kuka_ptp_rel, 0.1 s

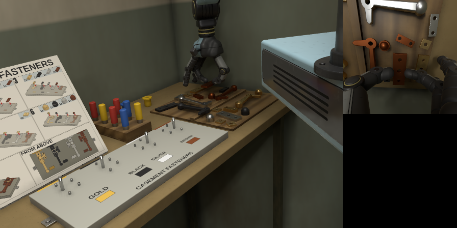R joints -25 61 -15 75 18 46 -41, 843 223 50, 0 0 -100, 70 72 0, 22, tips 0 -25 159, 30 96 175, 0 20 161, -30 96 176. Torso joints 621. Base. Camera -372 403 401, 94 -1 -35, -6 -99 -11

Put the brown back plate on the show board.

PTP_REL {A1 -0.43, A2 -2.69, A3 1.08, A4 4.28, A5 -1.16, A6 -2.43, A7 -4.10}
GRIP(6.6)
